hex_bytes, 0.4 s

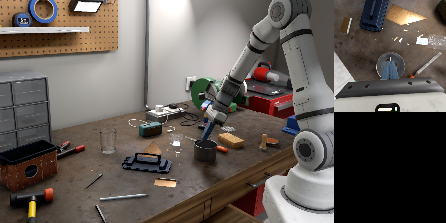R 172 489 1205, -38 92 -6, -16 0 99, 0. Camera 1481, 1 31 95, 100 -4 0

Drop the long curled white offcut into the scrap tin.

7737F7937800800800F91
